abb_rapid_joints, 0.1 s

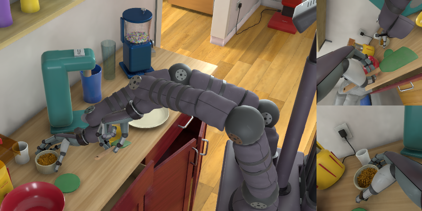R joints -4 67 23 62 61 -21 -29, 851 79 34, 44 69 -58, 84 -54 -1, 106, tips 15 -18 140, 21 102 141, 4 103 141, -13 103 136, -28 106 121. L joints 1 9 24 105 112 -52 -143, 568 151 240, 11 41 -90, -99 14 -6, 11, tips 15 -24 140, 23 -50 141, 6 -51 140, -9 -37 58, -23 -35 52. Torso joints 520. Camera 217 1161 1246, 15 -78 -61, -97 -22 4
T_ROB_R: MoveAbsJ [-3.6,66.7,22.7,62.0,61.1,-21.2,-29.0], vmax, fine, tool0;
T_ROB_R: g_MoveTo 105.7;
T_ROB_R: Set_thumb [15.3,-18.3,139.5];
T_ROB_R: Set_index [21.0,102.4,140.7];
T_ROB_R: Set_middle [4.0,102.5,140.5];
T_ROB_R: Set_ring [-12.9,103.4,135.9];
T_ROB_R: Set_little [-27.7,106.0,120.8];
T_ROB_L: MoveAbsJ [0.5,9.3,24.1,105.2,111.6,-51.6,-143.3], vmax, fine, tool0;
T_ROB_L: g_MoveTo 11.0;
T_ROB_L: Set_thumb [14.6,-24.4,139.7];
T_ROB_L: Set_index [23.5,-50.2,141.0];
T_ROB_L: Set_middle [6.4,-50.7,140.1];
T_ROB_L: Set_ring [-9.1,-36.7,57.7];
T_ROB_L: Set_little [-23.1,-35.3,52.2];
Set_torso [519.9];

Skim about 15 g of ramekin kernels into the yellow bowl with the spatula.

T_ROB_R: MoveAbsJ [-3.7,66.7,22.7,61.9,61.2,-21.2,-29.0], vmax, fine, tool0;
T_ROB_R: g_MoveTo 100.8;
T_ROB_R: Set_thumb [15.3,-12.4,139.8];
T_ROB_R: Set_index [21.0,96.4,140.6];
T_ROB_R: Set_middle [4.0,96.4,140.5];
T_ROB_R: Set_ring [-12.9,97.4,135.9];
T_ROB_R: Set_little [-27.7,100.5,120.9];
T_ROB_L: MoveAbsJ [0.5,9.3,24.1,105.2,111.7,-51.6,-143.4], vmax, fine, tool0;
T_ROB_L: g_MoveTo 0.0;
T_ROB_L: Set_thumb [16.4,-40.9,135.2];
T_ROB_L: Set_index [21.4,-40.6,136.7];
T_ROB_L: Set_middle [5.6,-45.3,137.0];
T_ROB_L: Set_ring [-9.1,-36.8,57.7];
T_ROB_L: Set_little [-23.2,-35.3,52.1];
